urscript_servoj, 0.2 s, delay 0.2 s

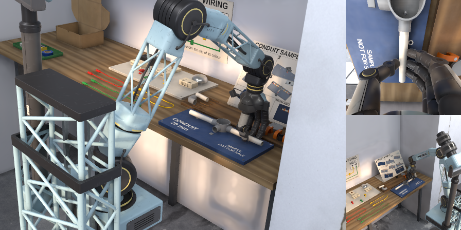R joints 26 19 21 108 -8 55 -1, 652 -81 41, 1 0 -100, 100 2 1, 14, tips 0 -20 176, 30 17 178, 0 17 178, -30 17 178. Torso joints 297. Base. Camera -760 -1022 896, 66 62 -43, 71 -71 5
servoj([0.4460, 0.3291, 0.3733, 1.8762, -0.1413, 0.9531, -0.0256])
rq_move(231)
set_thumb([0.000, -0.020, 0.176])
set_index([0.030, 0.017, 0.178])
set_middle([0.000, 0.017, 0.178])
set_ring([-0.030, 0.017, 0.178])
set_torso([0.297])
set_base([0.000, 0.000, 0.0000])

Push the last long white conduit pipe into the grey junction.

servoj([0.4330, 0.3269, 0.3757, 1.8802, -0.1413, 0.9513, -0.0108])
rq_move(254)
set_thumb([0.000, -0.009, 0.172])
set_index([0.030, 0.010, 0.176])
set_middle([0.000, 0.013, 0.176])
set_ring([-0.030, 0.010, 0.176])
